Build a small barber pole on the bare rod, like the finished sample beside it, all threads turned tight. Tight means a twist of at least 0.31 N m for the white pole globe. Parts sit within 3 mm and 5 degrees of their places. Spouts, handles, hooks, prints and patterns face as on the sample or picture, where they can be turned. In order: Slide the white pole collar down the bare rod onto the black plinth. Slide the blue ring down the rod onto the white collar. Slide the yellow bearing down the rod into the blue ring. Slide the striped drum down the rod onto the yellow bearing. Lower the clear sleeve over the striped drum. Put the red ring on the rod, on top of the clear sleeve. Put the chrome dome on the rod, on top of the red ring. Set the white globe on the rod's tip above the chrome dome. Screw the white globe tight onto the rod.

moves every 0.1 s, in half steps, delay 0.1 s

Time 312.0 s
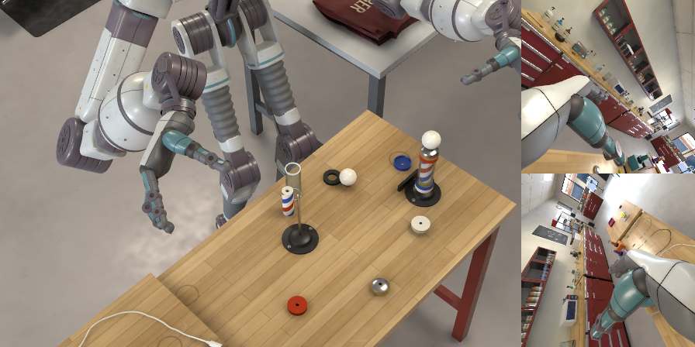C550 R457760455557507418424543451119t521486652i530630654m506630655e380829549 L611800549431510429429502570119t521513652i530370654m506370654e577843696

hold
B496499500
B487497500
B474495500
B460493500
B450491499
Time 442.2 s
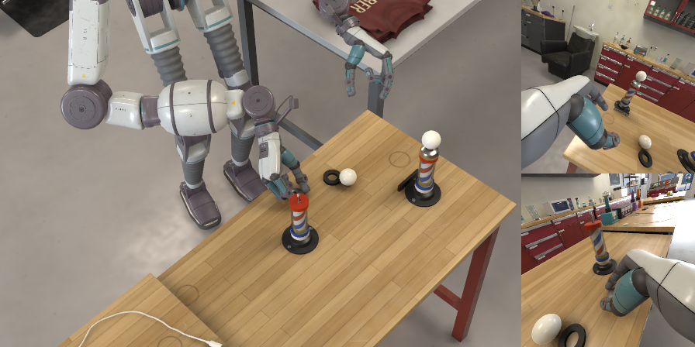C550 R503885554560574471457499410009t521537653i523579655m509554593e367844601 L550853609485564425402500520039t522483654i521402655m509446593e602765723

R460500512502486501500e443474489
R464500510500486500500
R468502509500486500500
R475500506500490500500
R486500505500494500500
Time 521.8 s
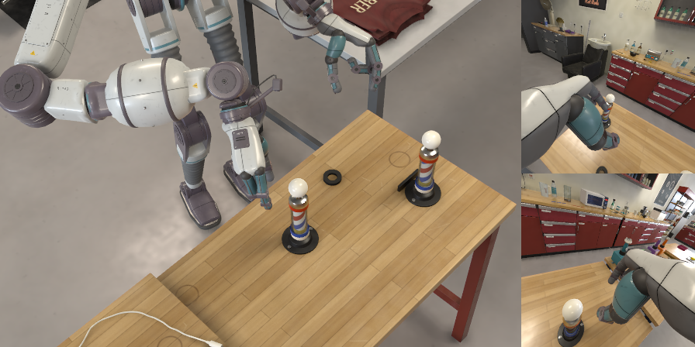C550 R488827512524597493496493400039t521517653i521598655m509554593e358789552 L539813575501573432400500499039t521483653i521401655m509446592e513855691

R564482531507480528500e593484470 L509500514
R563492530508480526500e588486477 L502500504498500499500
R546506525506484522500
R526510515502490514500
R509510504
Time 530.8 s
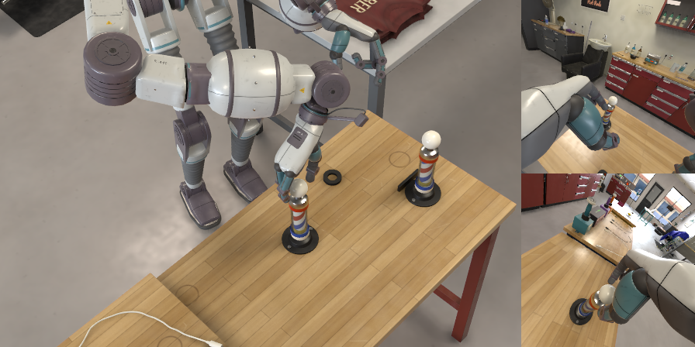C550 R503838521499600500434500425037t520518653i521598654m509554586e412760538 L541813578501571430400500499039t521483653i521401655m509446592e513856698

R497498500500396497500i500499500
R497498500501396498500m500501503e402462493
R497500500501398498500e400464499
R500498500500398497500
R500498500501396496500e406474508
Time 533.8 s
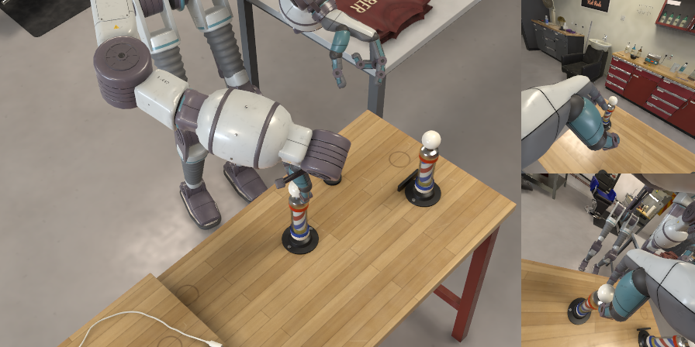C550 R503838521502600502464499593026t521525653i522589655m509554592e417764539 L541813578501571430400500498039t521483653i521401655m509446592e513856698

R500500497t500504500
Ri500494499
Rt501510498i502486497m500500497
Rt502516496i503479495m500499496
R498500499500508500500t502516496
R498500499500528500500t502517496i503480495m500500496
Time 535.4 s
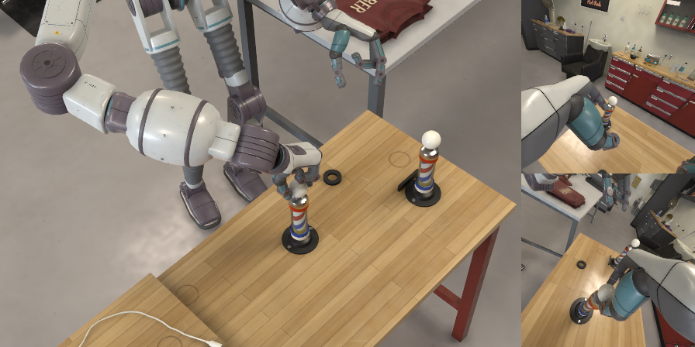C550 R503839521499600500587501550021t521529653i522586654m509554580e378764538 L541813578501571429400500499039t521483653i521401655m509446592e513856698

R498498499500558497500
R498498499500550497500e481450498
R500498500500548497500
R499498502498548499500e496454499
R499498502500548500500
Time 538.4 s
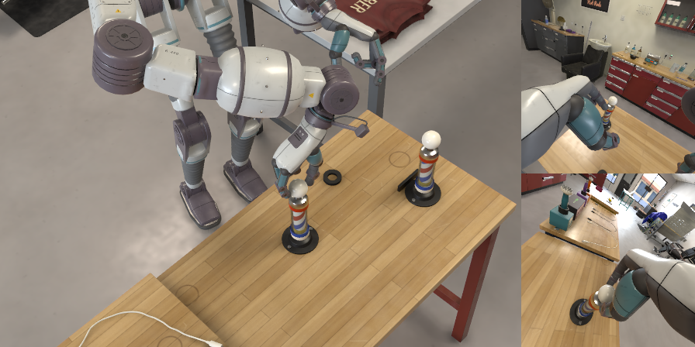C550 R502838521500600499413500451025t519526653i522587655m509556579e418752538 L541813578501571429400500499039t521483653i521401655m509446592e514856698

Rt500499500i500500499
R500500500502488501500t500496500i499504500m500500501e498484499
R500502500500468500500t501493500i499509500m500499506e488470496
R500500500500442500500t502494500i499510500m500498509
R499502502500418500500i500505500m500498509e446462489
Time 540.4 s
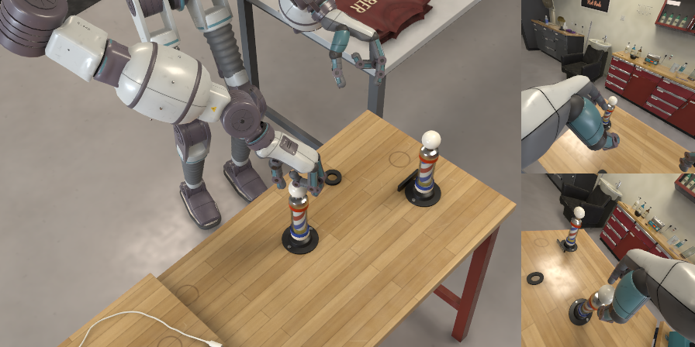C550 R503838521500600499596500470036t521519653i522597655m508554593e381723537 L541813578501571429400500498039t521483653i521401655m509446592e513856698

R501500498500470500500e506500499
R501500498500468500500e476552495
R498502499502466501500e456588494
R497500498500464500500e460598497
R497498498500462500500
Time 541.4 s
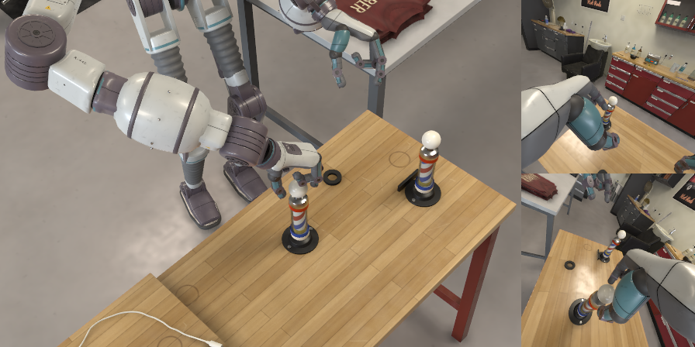C550 R503838521501600500594500534036t521519653i522597655m508554593e378747536 L541813578501571430400500498039t521483653i521401655m509446592e514856698

R503502500499404502500i500499500e594528496
R503502502499398504500t500504500i500496500
R503500502499396504500t500505500i500495500e622506502
R502502501498396503500i500495500
R501500498498398503500t500504500i500495500e614492512
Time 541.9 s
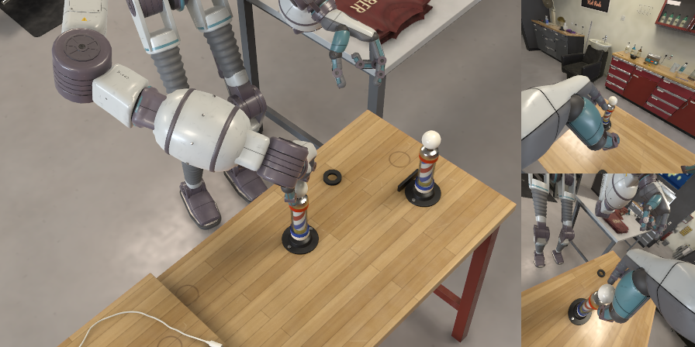C550 R503839521502600501528499596032t521521653i522594655m508554593e401755536 L541813578501571430400500498039t521483653i521401655m509446592e513856698

R501500498498412503500t500503500i500495500
R501498498496432505500t500503500i500495500
R500502500496460505500t500503500i500495500e541490506
Rt500504500i500500499
Rt500504500i500501500
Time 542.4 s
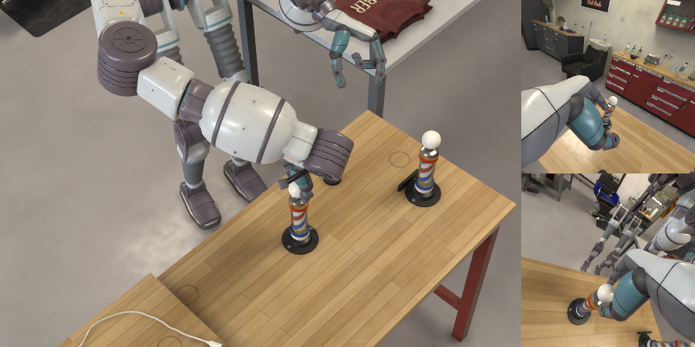C550 R503839521502600502459499591025t521526653i522588655m508554593e420754538 L541813578501571430400500498039t521483653i521401655m509446592e513856698

Rt500499500i500498500
R498500499499500502500t501506499i501490499m500500498
Rt502513498i503483497m500499496
Rt502518496i503480495
R498498499m500500496
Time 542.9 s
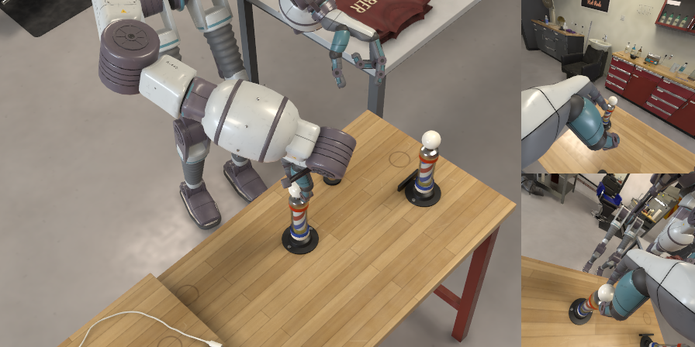C550 R503839521500600501458500591022t521528653i522587655m508554591e421753538 L541813578501571430400500498039t521483653i521401655m509446592e514856698

Rt502519496i503480495m500500496
Rm500500496
R498498499m500500496
Rm500500496
R498498499500506500500t502524494i503475493m500500496
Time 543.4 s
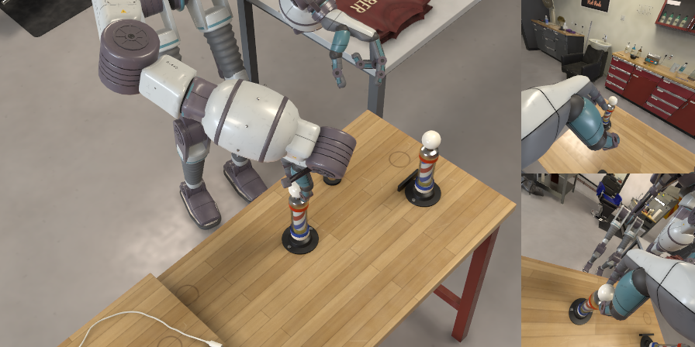C550 R503839521500600500458500591021t521529653i523586655m508553585e421753538 L541813578501571430400500498039t521483653i521401655m509446592e514856698

R498498499500526500500t503529492i504470491m500501497
R498498499500550500500t504530491i505469490m500501498e459504494
R497498498500578500500m500501498
R498498496501598498500m500501498e404504487
R497498498501606498500
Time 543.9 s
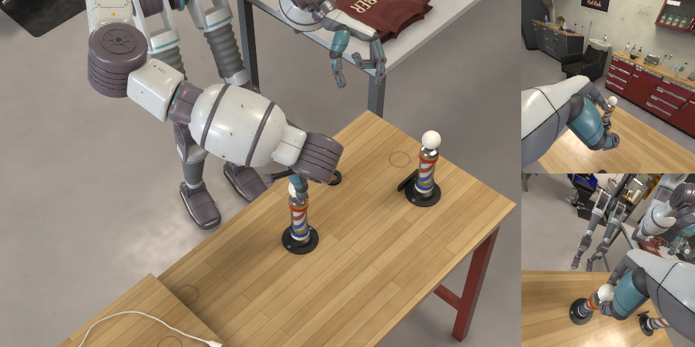C550 R503839521500600500492500600020t520530653i523586655m508555580e413754537 L541813578501571429400500499039t521483653i521401655m509446592e514856698

R497498498500600497500e386492494
R497496498500580497500
R498496499501556496500
R498496499501530496500
hold
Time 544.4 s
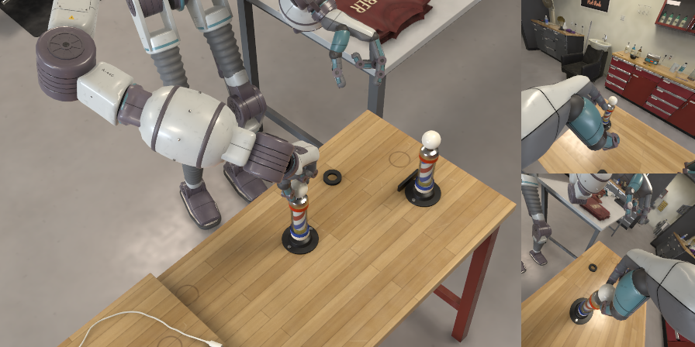C550 R503839521500600500565500576020t520530653i524586655m508555579e389753536 L541813578501571429400500499039t521483653i521401655m509446592e513856698

R500496497500502500500
Rt507529491
hold
R498496499498506499500
R498496499500524500500e474486501
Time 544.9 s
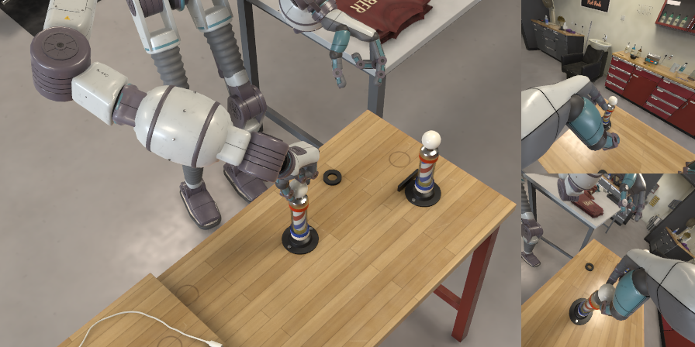C550 R503839521500600500568500573020t520530653i524586655m508555579e387753536 L541813578501571430400500499039t521483653i521401655m509446592e513856698

R498496499500544500500
R498496499500562500500e448468503
R498496499498574499500
R498496499500568497500e463446502
R498496499500554497500
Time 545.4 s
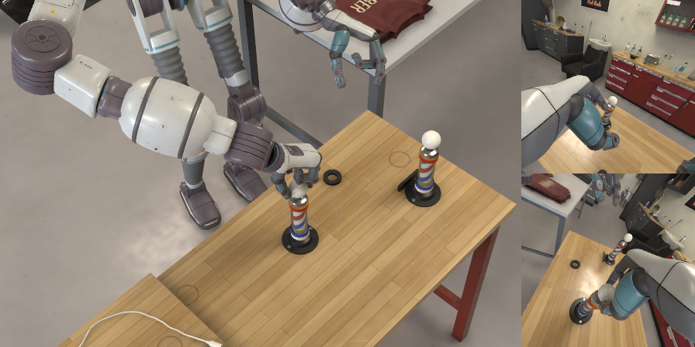C550 R503839521499600500593501537021t521530653i524586655m508555579e378747536 L541813578501571429400500499039t521483653i521401655m509446592e513856698

R500496500500546500500
R500496500500544500500
R500496500498542499500t508530491
R500496500498540499500e509454502
R500496500500540500500e496490502
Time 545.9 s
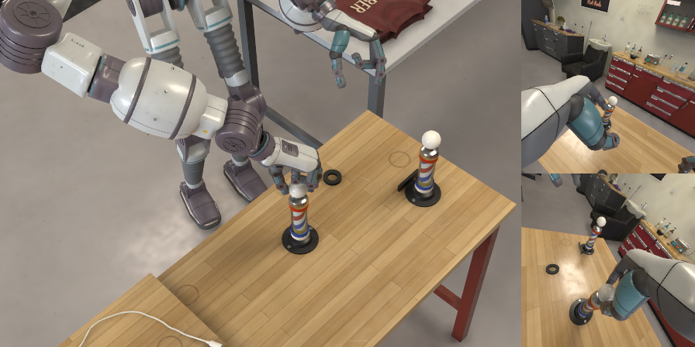C550 R503839521500600500600500495021t519530653i524586655m508555579e377732536 L541813578501571429400500499039t521483653i521401655m509446592e513856698

R498496499500530500500
R500496497500516500500t512530491i503470490
hold
hold
R498496499500514500500
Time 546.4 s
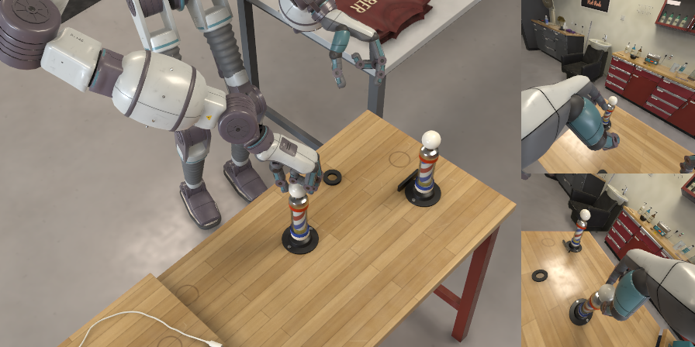C550 R503839521500600500597500475021t518530653i524586655m508555579e376731536 L541813578501571430400500499039t521483653i521401655m509446592e513856698

R498496499500526500500
R498496499499540502500
R500496500499550502500t512531491
R498496499500556500500
R498496499500554500500
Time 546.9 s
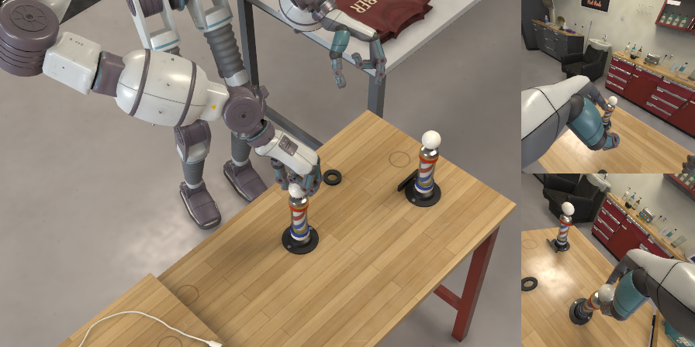C550 R503839521500600500587500452021t518529653i524586655m508555579e374737536 L541813578501571430400500499039t521483653i521401655m509446592e513856698

R498496499500546500500e512518497
R500496500498534499500t514531491
R498496499499520502500
R498496499499510502500
Rt517531491
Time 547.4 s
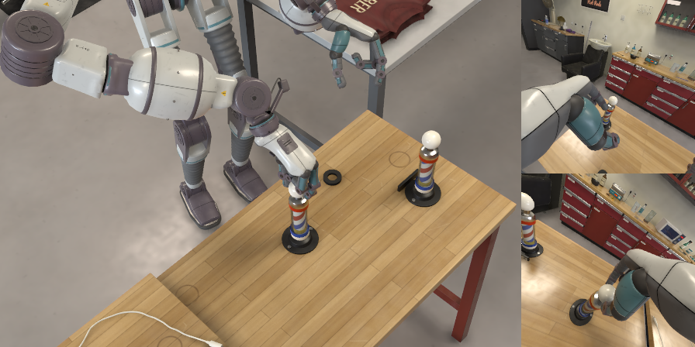C550 R503839521501600500568499426020t517529653i525585655m508555579e376742536 L541813578501571430400500498039t521483653i521401655m509446592e514856698

hold
hold
Ri503472491
Rt507516497i501485497
Rt500501500i501500500
Rt500499500i500501500
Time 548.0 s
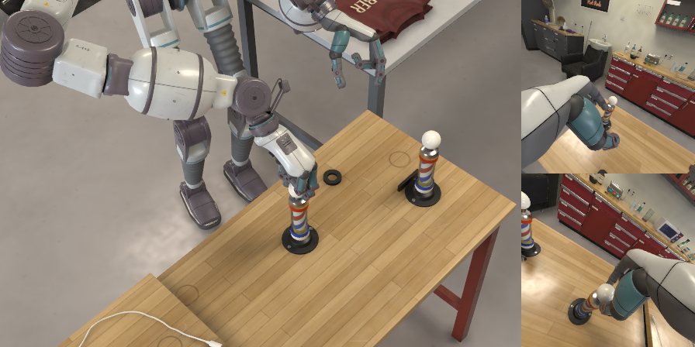C550 R502839520500600499566500425021t520529653i524585655m508555579e376742536 L541813578501571430400500499039t521483653i521401655m509446592e513856698

hold
Rt502500500i500500499
Rt501500500i500501500
Rt502496500i500504500m500500501
Rt502494500i498507500m500499507
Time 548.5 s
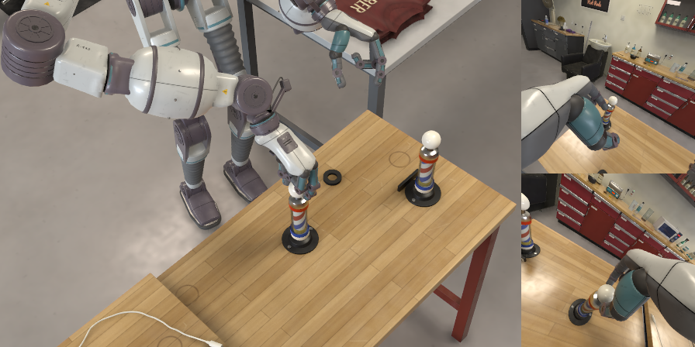C550 R502838520500600499565500424025t519526653i524588655m508555579e376742536 L541813578501571430400500498039t521483653i521401655m509446592e514856698

Rt502495500i498505500
Rt501499500m500500507
Ri499500500m500500507
Rm500500507
Rt500501500
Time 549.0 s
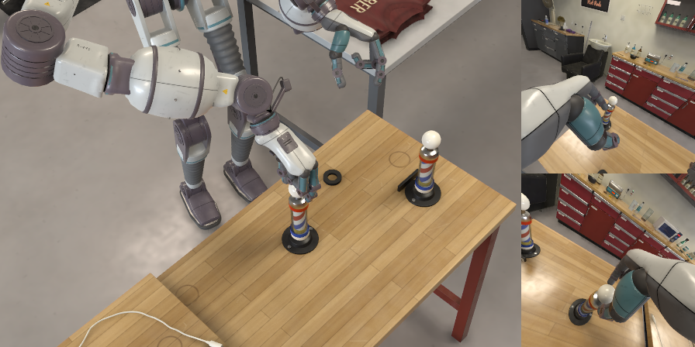C550 R502839521500600499565500424032t521522653i522594655m508554589e376742536 L541813578501571430400500498039t521483653i521401655m509446592e514856698

hold
Rm500500501
R502500501
hold
R502500501t500503500i501496500
R502500501t500505500i501494500
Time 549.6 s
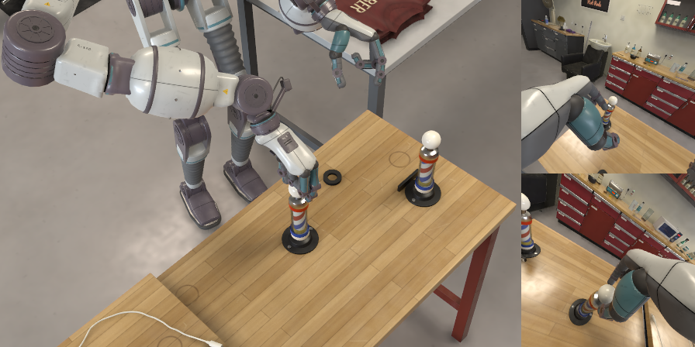C550 R503839521500600499565500424031t521523653i521594655m509554592e376742536 L541813578501571430400500499039t521483653i521401655m509446592e514856698

hold
Rt500504500i500494500
Rt500499500i500495500
Rt500500499i500499500
Rt501512497i502488497m500500498
Rt502525494i504477493m500500496
Rt503533491i505469490
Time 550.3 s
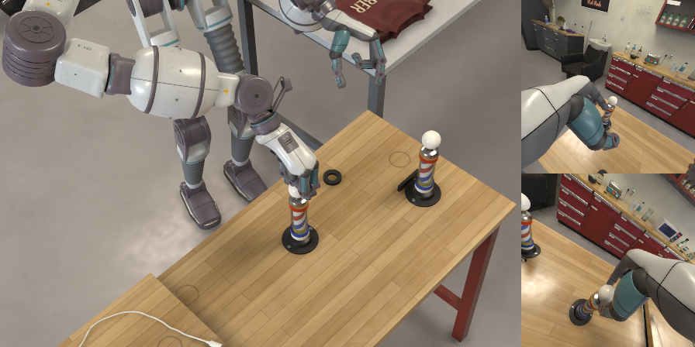C550 R503839521500600499565500424023t522527653i523587655m509554592e377742536 L541813578501571430400500498039t521483653i521401655m509446592e514856698

Rm500500496
Ri505469490m500500496
Rm500500496
R500498500500504500500m500500496
R500498500500514500500
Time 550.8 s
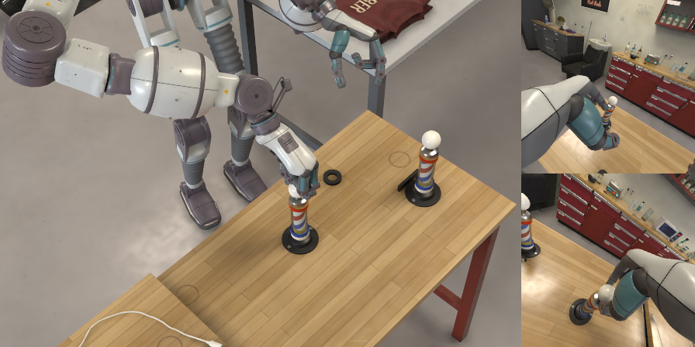C550 R503839521500600499565500424021t522529653i524586655m509554586e377742536 L541813578501571430400500499039t521483653i521401655m509446592e514856698

R502498501500524500500m500500496
R499498502500532500500e520502497
R499498502500534500500
R500498500500534500500t508531491m500501498
R497498500500526500500
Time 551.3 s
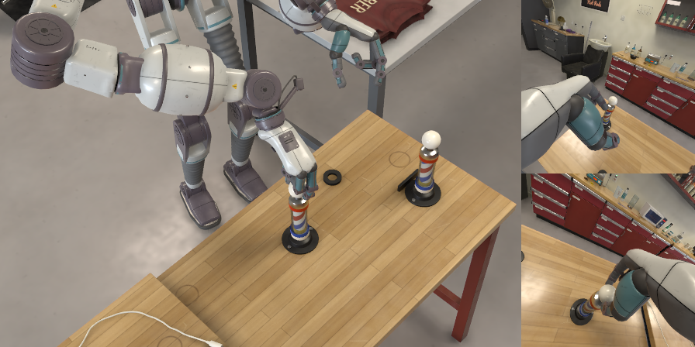C550 R503839521500600500547500412020t516529652i525585655m509554581e381744535 L541813578501571430400500498039t521483653i521401655m509446592e514856698

R496498499499514502500t514531491m500501498
hold
Rt516531491
hold
Rt509516497i500485496
R496498499500500500500t499500500i500499500
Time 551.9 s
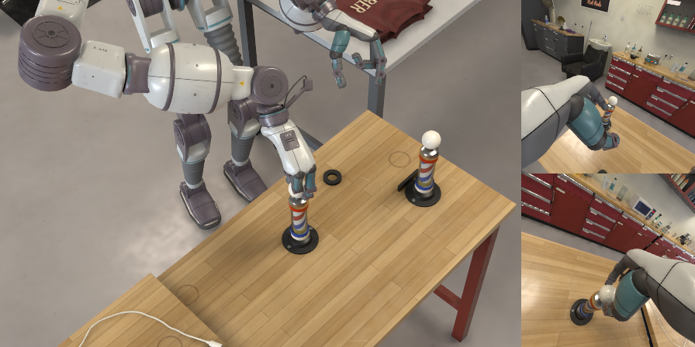C550 R503839521500600500537500407020t513530652i526585655m509555578e384745535 L541813578501571430400500498039t521483653i521401655m509446592e514856698

Rt500499500i500501500
hold
Rt500499500
Ri500500499
Rt500495500i499503500m500500501
Rt504492501i498509500m500499507
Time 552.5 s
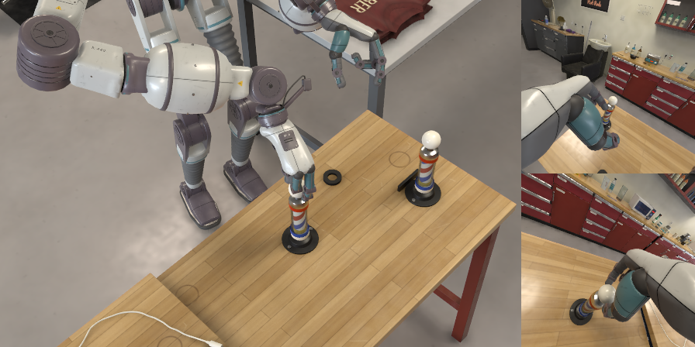C550 R503839521500600500537500407024t513527652i527588655m509555578e383745535 L541813578501571430400500499039t521483653i521401655m509446592e513856698

R500492500t506490501i497514500m500498509
R500482500t506490501i496512500m500498509
R494464501501504496500t504493500i497506499m500500507e482480501
R486442505503508490500i498501500m500501505e462474504
R466430509503512482500i499500500m500501504e434478510
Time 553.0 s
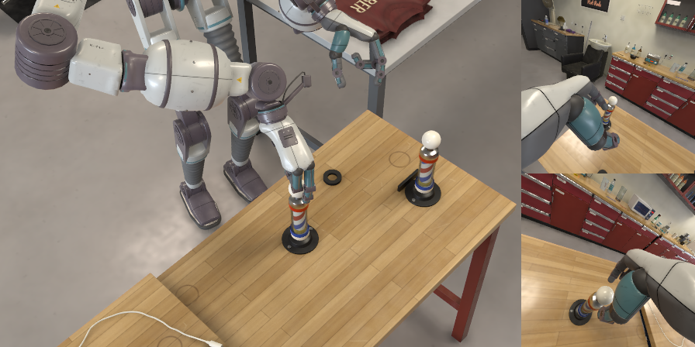C550 R502835521501600500536500407042t520515653i522602655m509553589e382743535 L541813578501571430400500499039t521483653i521401655m509446592e513856698

R441434515504516478500t501500500e404486517
R416452521507518475500e381498527
R401474528508520473500e367512539
R398490528508520473500e370520549
R408500525508518476500e383518551
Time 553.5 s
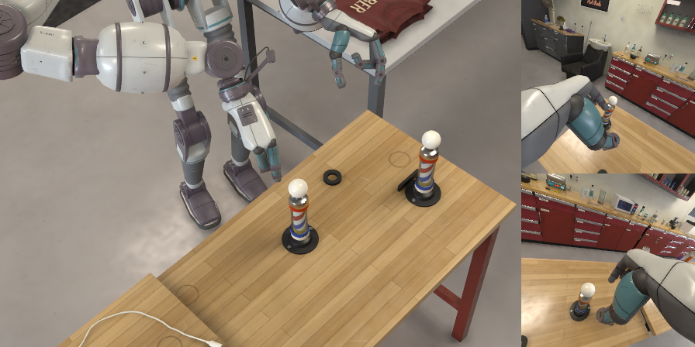C550 R486820526522598503521498402044t521514653i521602655m509554593e355741541 L541813578501571429400500499039t521483653i521401655m509446592e513856698

R430504519506514482500
R456502514504508488500
R478502506502504494500
R492502501
hold
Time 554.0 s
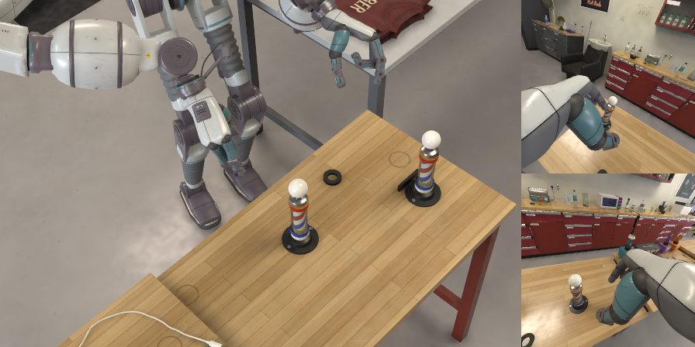C550 R470820530537593503510500401044t521514653i521602655m509554593e334745551 L541813578501571429400500499039t521483653i521401655m509446592e513856698

hold
hold
hold
hold
hold
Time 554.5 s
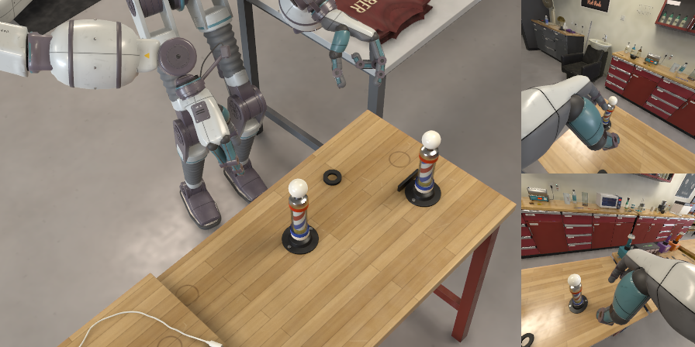C550 R470820530537593504510500400044t521514653i521602655m509554593e333745551 L541813578501571430400500499039t521483653i521401655m509446592e513856698

hold
hold
hold
hold
hold
